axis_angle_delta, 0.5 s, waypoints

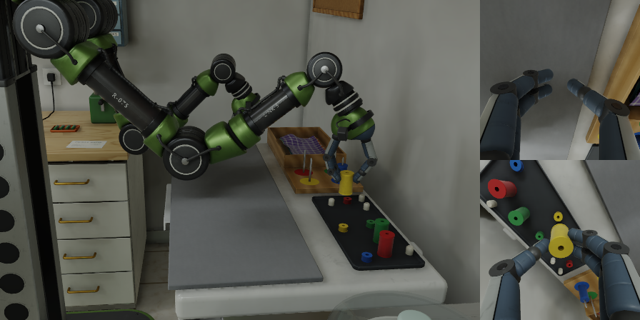R 699 -316 138, 0 1 -100, -87 50 0, 21, tips 0 -20 145, 12 19 147, -12 17 147. L 530 121 80, 0 0 -100, 100 1 0, 19, tips 0 18 145, 12 -17 146, -12 -17 146. Base. Camera 342 -1245 513, 12 93 -34, 99 -12 2

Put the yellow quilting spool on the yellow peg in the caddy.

right position: -0.8 20.3 2.3; rotation: -0.01 1.00 0.03 0.6; gripper: 0.6; thumb: 0.0 0.9 -0.3; index: 0.0 -0.9 -0.3; middle: 0.0 -0.6 -0.2
left position: 0.0 0.1 0.0; gripper: 1.9; thumb: 0.0 0.0 0.0; index: 0.0 0.0 0.0; middle: 0.0 0.0 0.0
base: 0.0 0.0 0.0
